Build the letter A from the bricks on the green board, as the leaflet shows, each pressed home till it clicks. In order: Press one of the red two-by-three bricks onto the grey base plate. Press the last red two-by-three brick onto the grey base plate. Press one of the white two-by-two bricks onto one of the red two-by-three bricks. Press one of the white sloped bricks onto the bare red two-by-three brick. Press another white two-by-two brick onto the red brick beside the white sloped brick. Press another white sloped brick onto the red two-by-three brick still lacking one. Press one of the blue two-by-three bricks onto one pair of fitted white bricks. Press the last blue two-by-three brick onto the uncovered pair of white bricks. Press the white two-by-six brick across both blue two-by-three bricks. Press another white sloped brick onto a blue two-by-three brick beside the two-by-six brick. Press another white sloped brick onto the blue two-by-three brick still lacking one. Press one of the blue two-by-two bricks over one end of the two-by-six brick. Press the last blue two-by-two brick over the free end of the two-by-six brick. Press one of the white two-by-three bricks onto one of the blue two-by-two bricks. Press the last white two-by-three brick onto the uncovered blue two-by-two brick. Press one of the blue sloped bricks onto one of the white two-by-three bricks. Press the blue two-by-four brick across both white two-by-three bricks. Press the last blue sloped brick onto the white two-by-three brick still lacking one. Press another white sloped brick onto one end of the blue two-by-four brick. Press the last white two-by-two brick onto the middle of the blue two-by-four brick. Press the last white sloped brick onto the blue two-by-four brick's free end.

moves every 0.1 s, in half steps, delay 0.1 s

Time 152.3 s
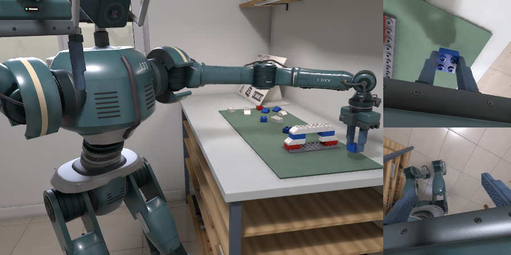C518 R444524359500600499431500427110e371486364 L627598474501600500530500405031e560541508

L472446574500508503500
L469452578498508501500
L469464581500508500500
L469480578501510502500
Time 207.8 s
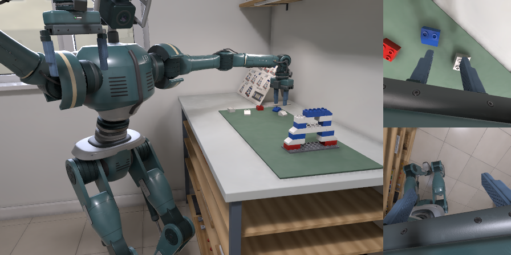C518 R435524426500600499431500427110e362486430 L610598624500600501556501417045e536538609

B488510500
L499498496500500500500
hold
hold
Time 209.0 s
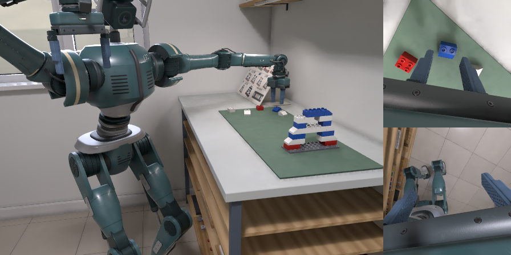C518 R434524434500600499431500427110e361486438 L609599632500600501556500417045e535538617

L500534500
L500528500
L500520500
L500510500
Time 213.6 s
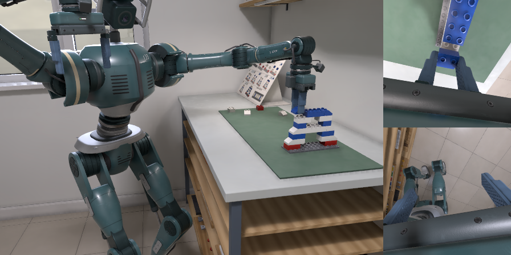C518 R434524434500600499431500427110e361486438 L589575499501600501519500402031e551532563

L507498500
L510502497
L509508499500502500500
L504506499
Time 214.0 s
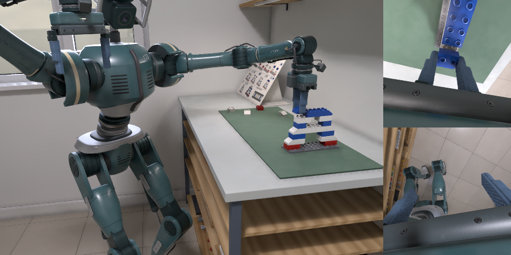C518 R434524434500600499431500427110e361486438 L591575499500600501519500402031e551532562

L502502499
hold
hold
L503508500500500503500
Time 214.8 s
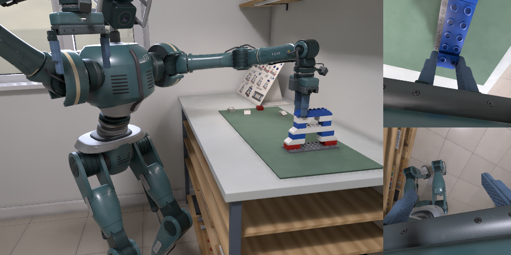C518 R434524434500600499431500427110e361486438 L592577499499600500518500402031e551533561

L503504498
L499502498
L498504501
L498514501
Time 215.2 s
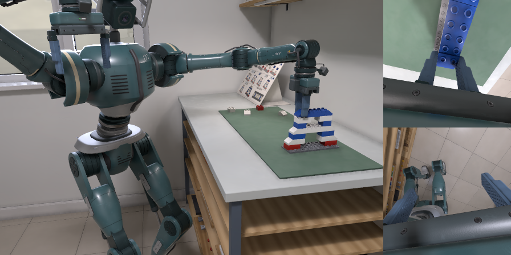C518 R434524434500600499431500427110e361486438 L592578499499600500519500402031e551533561

L500524500501500502500
L499526498502500503500
L499522498502500503500
L500514500
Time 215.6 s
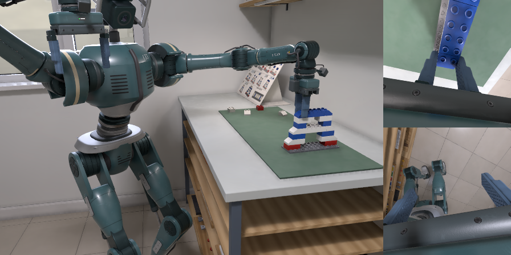C518 R434524434500600499431500427110e361486438 L592578499499600500519500402031e551533561

L498504501500500500500
L498502501
hold
hold
hold
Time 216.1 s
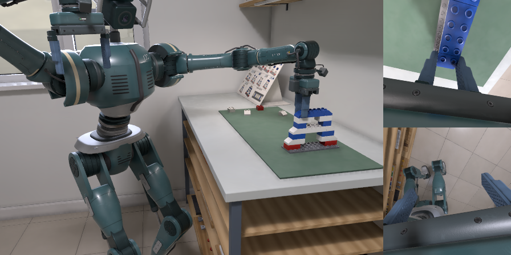C518 R434524434500600499431500427110e361486438 L592578499500600500519500402031e551533562

L499502498501500502514
hold
L500502500500500500500
hold
hold
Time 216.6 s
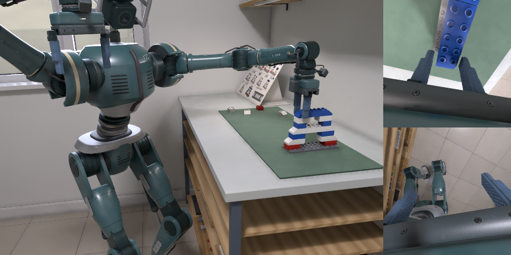C518 R434524434500600499431500427110e361486438 L592579499499600500519500402045e551533561

hold
L500490500
L498474501
L500454510500504500500
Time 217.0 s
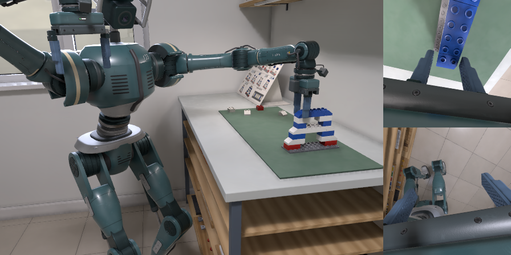C518 R434524434500600499431500427110e361486438 L592578500499600500519500402045e551533561

L503434522500508500500
L508434546500514500500
L510452574499522498500
L514480593500526500500
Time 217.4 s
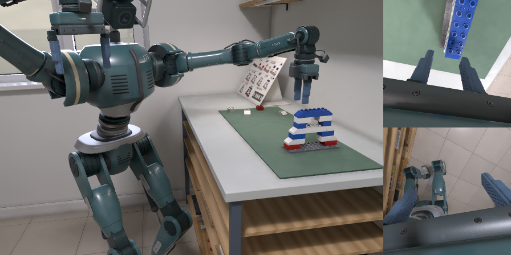C518 R434524434500600499431500427110e361486438 L593565505500600500513500401045e550528564

L516504599500530500500
L516522599502530499500
L516530599502530499500
L515534597500530500500
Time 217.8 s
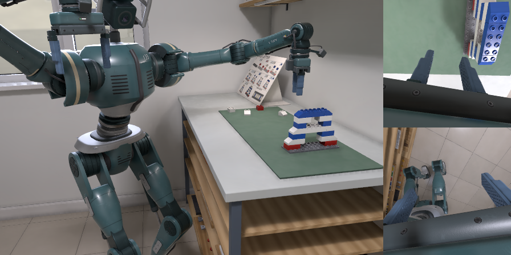C518 R434524434500600499431500427110e361486438 L597565526501600500491500400045e550529582

L515536597500528503500
L515536597501528502500
L514536596500530500500
L515534594500530500500
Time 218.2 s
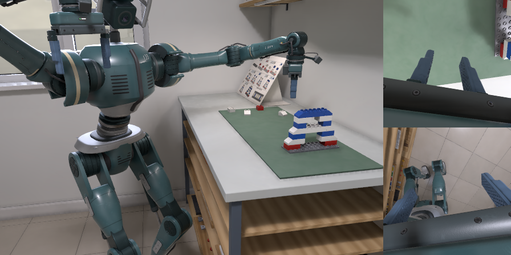C518 R434524434500600499431500427110e361486438 L600572548501600500469501405045e546533598

L517534596500528500500
L517534596500528500500
L514534596500530500500
L514534596500530500500
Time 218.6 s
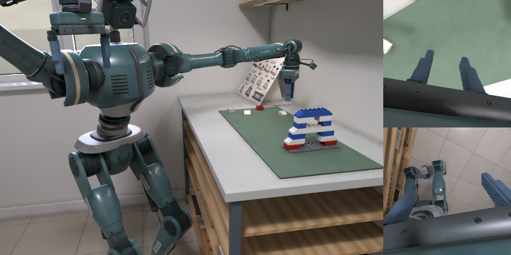C518 R434524434500600499431500427110e361486438 L604580569501600500449500414045e541536609

L517536596500530500500
L515536594500530500500
L515538594500528500500
L515542590499528498500
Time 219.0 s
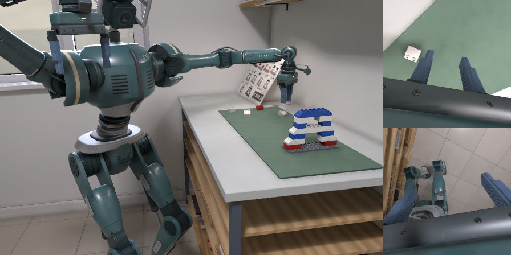C518 R434524434500600499431500427110e361486438 L607587591500600500431500428045e536537616

L513546584499526498500
L511546568500520500500
L509540540500512500500
L505528518502506499500
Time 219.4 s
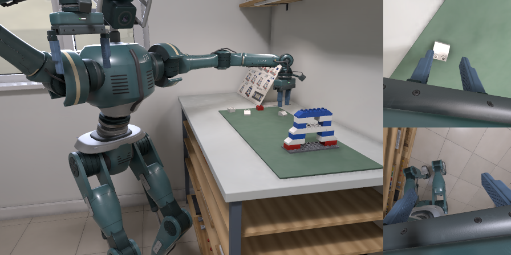C518 R434524434500600499431500427110e361486438 L610597609500600499419500442045e535538617

hold
L498502501
hold
L500500500
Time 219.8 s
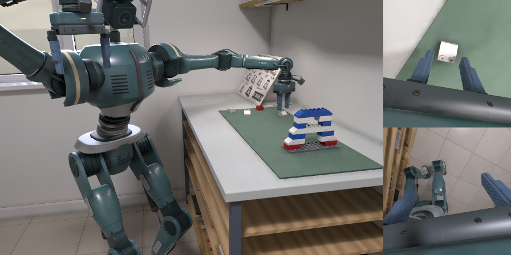C518 R434524434500600499431500427110e361486438 L611601611501600500417501444045e535539617

L502510499500502500500
L502526496
L502534496
L500528497
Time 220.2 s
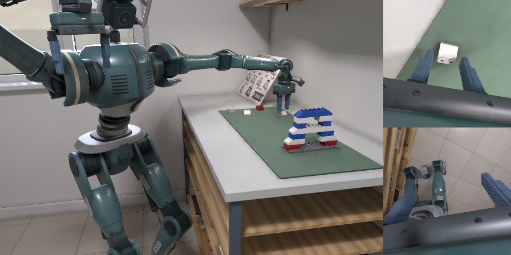C518 R434524434500600499431500427110e361486438 L611605611501600500417501445045e536540616

L499518498
hold
hold
hold
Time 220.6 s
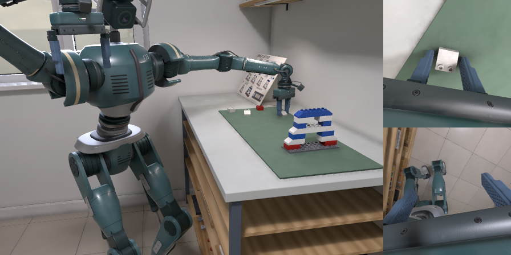C518 R434524434500600499431500427110e361486438 L611608611501600500417501445045e536540616

L501500502500500500460
L501500502500500500460
L500500500500500500460
L499500498500500500466
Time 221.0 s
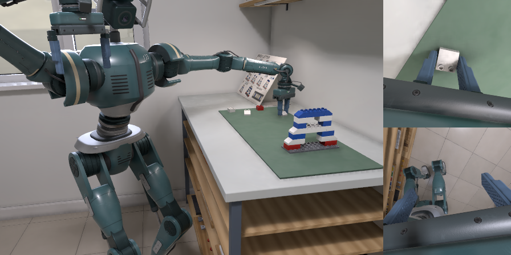C518 R434524434500600499431500427110e361486438 L611608611501600500417501445031e536540616

L500500500
hold
L501492494500498500500
L500480486500494500500
L499468467500486500500
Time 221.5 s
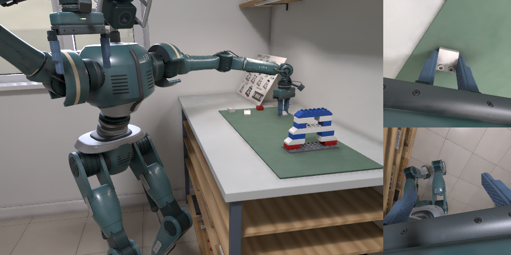C518 R434524434500600499431500427110e361486438 L611607610501600500417501444031e536540616

L497456441500476500500
L497452423500466500500
L496450412500460500500
L496452407501460502500
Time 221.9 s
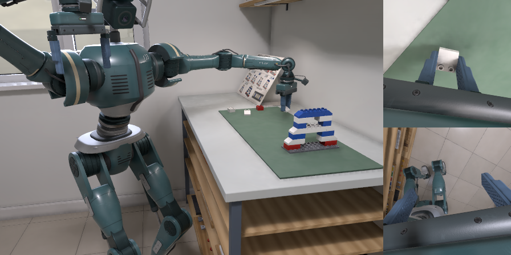C518 R434524434500600499431500427110e361486438 L611599599501600500428501431031e536539616

L497452406501458502500
L497452406498458501500
L497452406500458500500
L497452406500458500500
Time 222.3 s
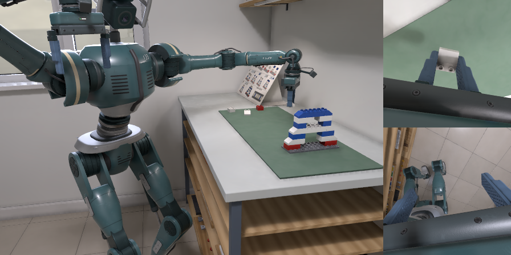C518 R434524434500600499431500427110e361486438 L610588578501600500453500412031e541538609

L497452406500458500500
L497452406500458500500
L497454406500458500500
L497456406500458500500
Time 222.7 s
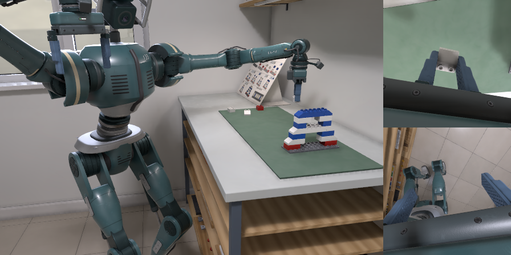C518 R434524434500600499431500427110e361486438 L609576554501600500487500401031e548535594

L497458409500460500500e518476428
L498470421500466500500e511476439
L498488442500476500500
L500502468500486500500
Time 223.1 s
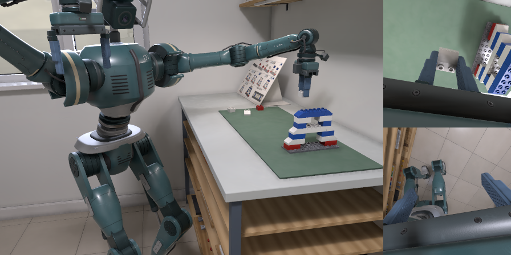C518 R434524434500600499431500427110e361486438 L608569537500600501513500401031e550531582

L500504490500494500500
hold
L500500500
hold
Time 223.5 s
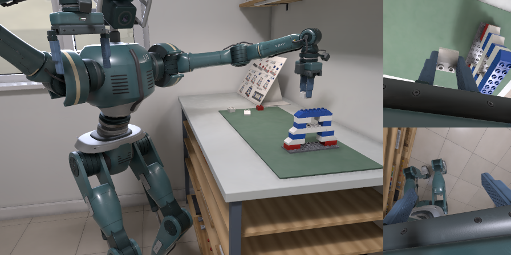C518 R434524434500600499431500427110e361486438 L608569533500600500519500402031e550531579

B503498500
B510492500
B520483500
B528476500
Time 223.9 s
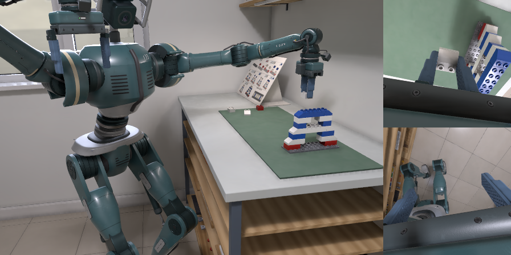C518 R435524431500600499431499427110e362486436 L608569530500600500519500402031e551531577

B533472500
B534471500
B531474500
B524479500
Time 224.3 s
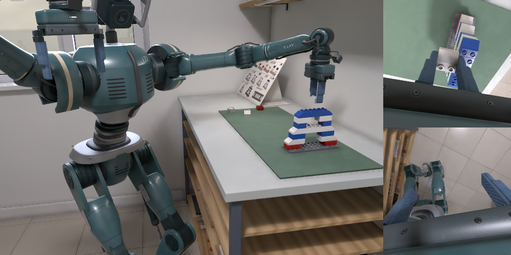C518 R437524411500600499431500427110e363486418 L610569511500600501519501402031e553531559

B515487500
B506495500
hold
hold
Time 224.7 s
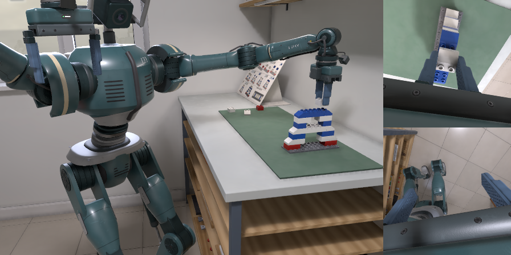C518 R438524404500600500431500427110e365486408 L611569503500600501519501402031e554531549

hold
hold
hold
hold
L504514499
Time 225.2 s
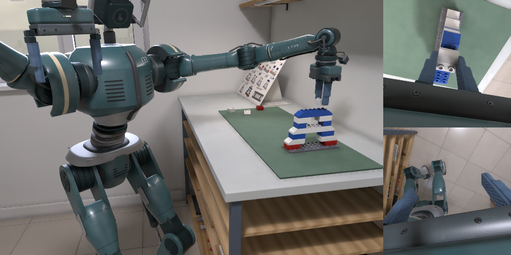C518 R438524404500600499431500427110e364486409 L611569504500600500519500402031e554531549

L509528499
L506522501
L498508501
L497502500
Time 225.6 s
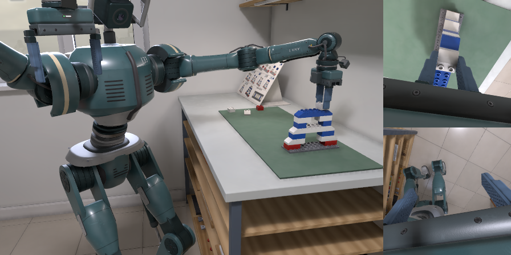C518 R437524404500600499431500427110e364486409 L612573503500600500519500402031e554532549

L500502497
hold
L501506502
L501516502
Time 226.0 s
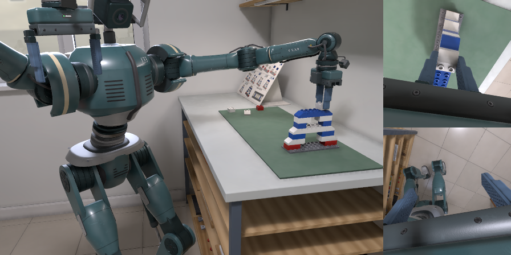C518 R437524404500600499431500427110e364486409 L612573503500600501519501402031e554532549

L500524500500500503500
L500526500501500504500
hold
L500514500
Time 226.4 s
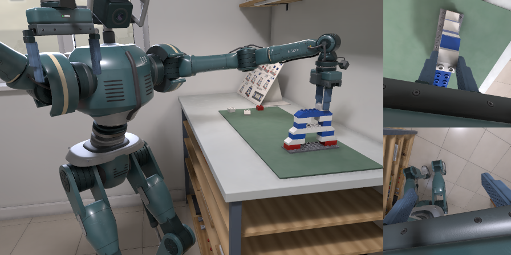C518 R437524404500600499431500427110e364486409 L612573503501600500519500402031e554533549

L500506500501500502500
L500502500
L500502500500500500500
hold
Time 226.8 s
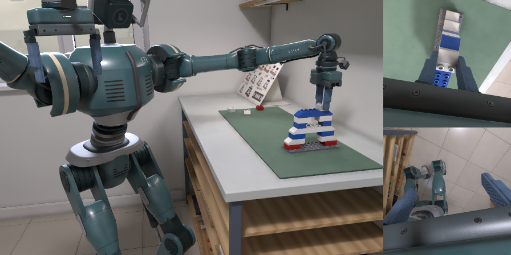C518 R437524404500600499431500427110e364486409 L612573503500600500519500402031e554533549

hold
L500502500500500500514
hold
hold
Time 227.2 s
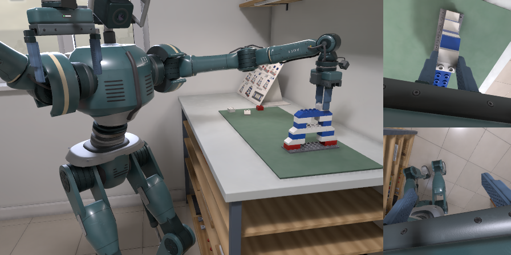C518 R437524404500600499431500427110e364486409 L612574503500600500519500402037e554533549

hold
L500496500
L500482500
L500464503
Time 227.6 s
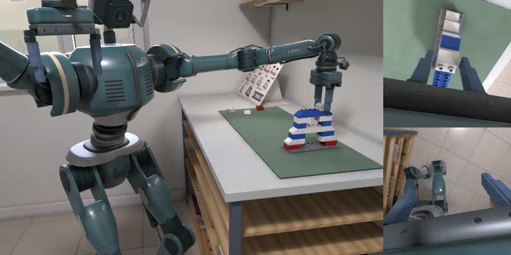C518 R438524404500600499431500427110e364486409 L612573503500600500519500402045e554532549

L492442516
L483432534
L470460565
L459496588
